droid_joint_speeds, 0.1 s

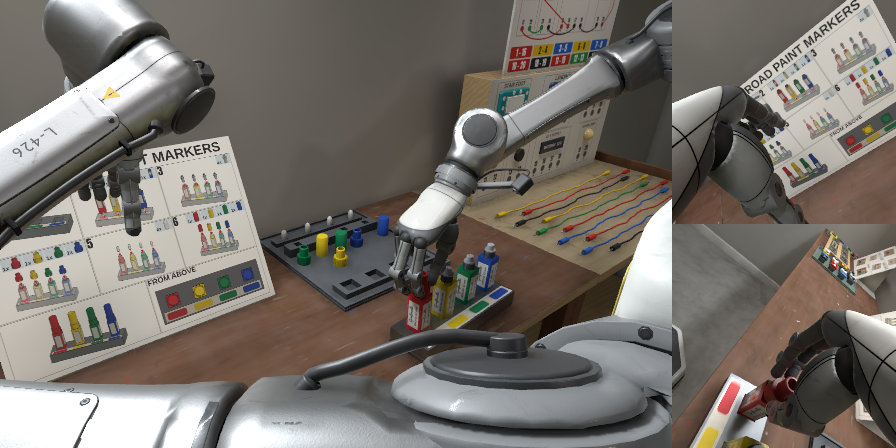R joints 98 73 -115 118 -44 30 115, 464 -139 117, 1 1 -100, -3 100 1, 27, tips 15 29 133, 26 69 134, 8 76 135, -11 46 62. L joints 64 61 -39 123 61 -98 65, 635 228 274, 0 0 -100, -100 0 0, 104, tips 9 10 133, 25 -112 135, 7 -113 135, -11 -113 131. Torso joints 690. Base. Camera 41 371 530, 70 -56 -44, -61 -79 3

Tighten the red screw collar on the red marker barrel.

[0.20, 0.12, 0.05, 0.05, 0.07, 0.19, 0.09, 0.64, -0.004, 0.017, 0.002, -0.011, -0.001, 0.002, -0.006, -0.016, -0.002, 0.000, -0.005, 0.013, 0.00, 0.00, 0.00, 0.01, 0.00, 0.00, 0.01, 0.00, 0.000, 0.000, 0.000, 0.000, 0.000, 0.000, 0.000, 0.000, 0.000, 0.000, 0.000, 0.000, 0.000, 0.000, 0.000, 0.00]
